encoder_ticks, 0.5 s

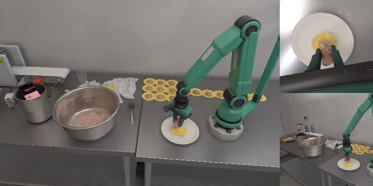R joints -54 4 144 32 142, 152 209 65, 0 0 -100, 100 4 0, 27. Camera -291 827 822, 61 -50 -61, -64 -77 -1
1434,2093,3684,2414,3661,27

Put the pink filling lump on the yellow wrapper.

1433,2109,3706,2376,3657,27
